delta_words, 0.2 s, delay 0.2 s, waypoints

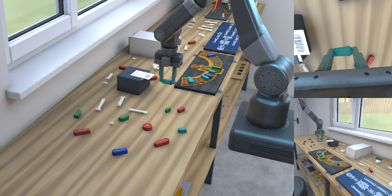R 111 743 1582, 0 100 0, 93 0 -37, 43. Base. Camera 833, 2 47 88, 100 -3 0

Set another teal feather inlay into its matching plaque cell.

R right 70 away 100 ccw 5 close 8 B500500500
